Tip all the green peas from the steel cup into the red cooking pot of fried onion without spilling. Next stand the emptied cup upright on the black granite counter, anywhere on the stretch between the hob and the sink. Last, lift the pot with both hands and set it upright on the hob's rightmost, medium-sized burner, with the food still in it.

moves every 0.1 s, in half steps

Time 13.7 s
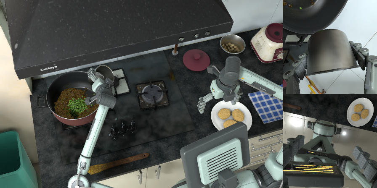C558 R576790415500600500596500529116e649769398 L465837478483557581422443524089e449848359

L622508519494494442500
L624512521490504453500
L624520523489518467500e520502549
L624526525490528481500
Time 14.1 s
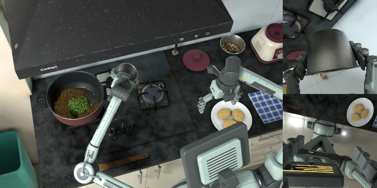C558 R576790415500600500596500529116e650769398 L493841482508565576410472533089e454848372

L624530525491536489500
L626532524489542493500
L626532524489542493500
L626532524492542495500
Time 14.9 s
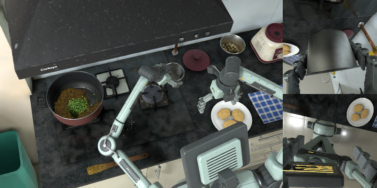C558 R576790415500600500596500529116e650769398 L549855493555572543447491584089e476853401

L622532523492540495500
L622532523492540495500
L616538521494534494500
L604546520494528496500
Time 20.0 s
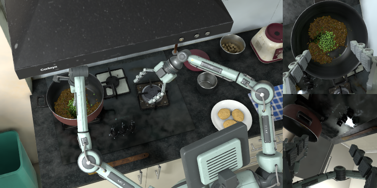C558 R508840462432568472554522419102e623797436 L430842459474595519481475595099e459827375

R426550554479536518500 L380504481494494531500
R428552552479536516500 L390510482494494527500
R435546547481532515500 L411518489496496522500
R443538541483528513500 L436526497497498516500
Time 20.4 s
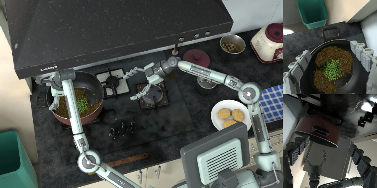C558 R492851473419555482530512405099e615809441 L406844455456589514482476595099e459827375

R460526529489520509500 L464526501
R475516518494512506500 L484520503
R491504509498506504500 L496510502500498502500
L500504502
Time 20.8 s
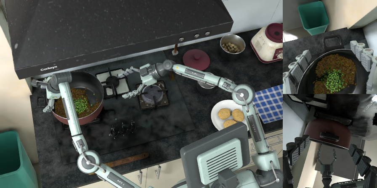C558 R486855478414550487519507402099e612814443 L401849455453587513481476595099e458829375

R500498500
L500500500
R498500498 L500502502
R490506497 L494510504
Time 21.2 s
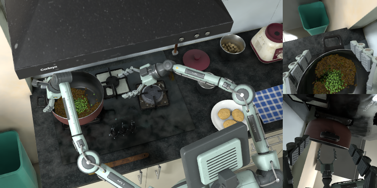C558 R486855477414550487519507402099e612814443 L401849456453587513481476595099e458829375

R478512496 L487520509
R463522493 L477536514
R453528492 L471548516
R451530492 L471550512
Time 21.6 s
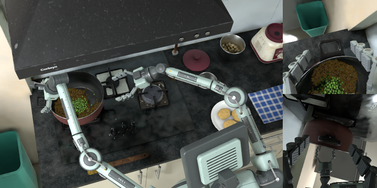C558 R477860476415550487519507402099e604818442 L395858458453587513481476595099e459831378

R455524493500500500460 L477544510500502500460
R469516494500500500460 L485530507500502502460
R482510495500502502460 L490518503500500502460
R492504499 L494508500500500500460
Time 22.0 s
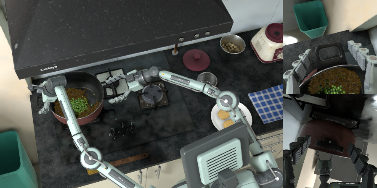C558 R471864475414550487519507402087e597823441 L392864460453587513482476595083e460834380

R498502500500500500460 L498502500502500500460
R500500500500500500460 L500500500502500500460
R500500500500500500460 L500500500500500500460
R500500500500500500490e498494496 L500500500500500500490
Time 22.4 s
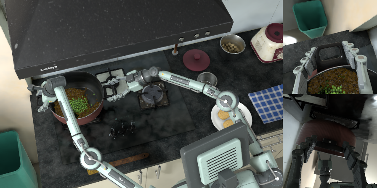C558 R471864475414550487519507402066e597823441 L392864460453587513482476595064e460835380

R500500500500500500490 L500500500500500500490
R500500500500500500490 L500500500500500500490
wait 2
R504494502 L502494500
R506488502 L506486502
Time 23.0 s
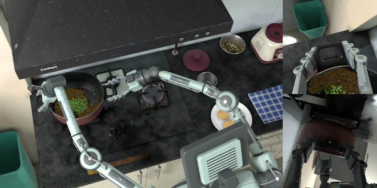C558 R471864475414550487519507402066e597822440 L392864460453587514482475595064e459835379

R514474503 L514474503
R526460504 L525462506
R543458507500502502500 L543460511
R559464508500502502500 L557464516500502500500
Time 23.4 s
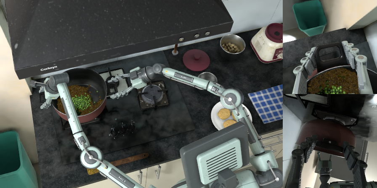C558 R477858476415550488518507402066e602817441 L397858462453587514483476595064e460832380

R575474510500504502500 L572474521500504500500
R587484511500506502500e585462511 L584482526500506500500
R593488513500506500500 L590490527500506500500
R593490513500506500500 L591492529500506500500
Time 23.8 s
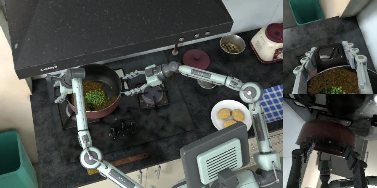C558 R495855478414550491514507401066e621809443 L415855467453587516486475596064e460831380

R593490513500506500500 L591492529500506500500
R595492513500506500500 L593490529498506500500
R595494513500504500500e584486492 L593492529500506500500
R593496513500504502500e579488488 L593496529500506500500
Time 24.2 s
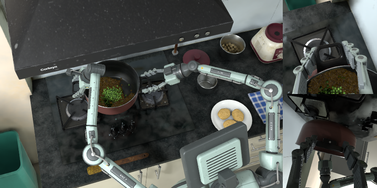C558 R515854481414550496509507401066e640805442 L435854474454587518491475597064e463831383

R593498513500506500500e579494488 L591498529500506498500
R593498513500506500500e579500486 L591498529500506498500
R593502513500504500500e577502484 L593500529500506500500
R593502513500504500500e577508482 L593502529500506500500
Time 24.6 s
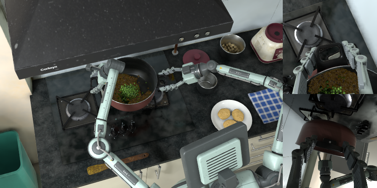C558 R536854484413550499505507400066e658804439 L455855481455587520495476597064e468830390

R591502511500506500500e581522484 L593502529500508500500
R589502509e583534484 L588500527500508500500
R581500512500504502500e573536484 L582500526500506500500
R569500509500504502500e561536485 L570500521500506500500
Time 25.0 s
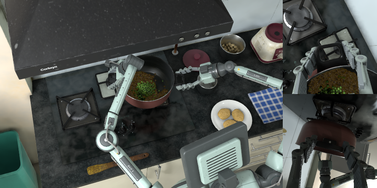C558 R555855487413550503500507400066e676810435 L475856487456587522499476597064e475829398

R548498504e543530491 L549500514
R528498502e526520494 L529498508
R512498501502500500500e510510499 L512498503500502500500
hold
